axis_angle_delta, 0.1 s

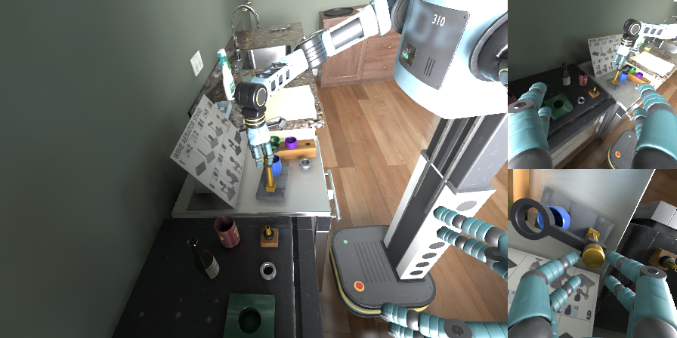R 523 -9 183, 0 0 -100, -26 96 0, 33, tips 19 -25 131, 19 25 131, -19 24 131, -19 -24 131. L 323 466 400, 64 -68 -36, -69 -71 11, 112, tips 19 66 131, 19 -66 131, -19 -66 131, -19 66 131. Base. Camera 470 578 677, 11 -73 -67, -99 -1 -15

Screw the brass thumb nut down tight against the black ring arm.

right position: -0.6 1.0 0.0; rotation: 0.00 0.00 1.00 36.5; gripper: 3.3; thumb: 0.0 -0.1 0.0; index: 0.0 0.0 0.0; middle: 0.0 0.0 0.0; ring: 0.0 0.0 0.0
left position: 0.0 0.0 0.0; rotation: 0.76 -0.63 -0.18 0.1
base: 0.0 0.0 0.0
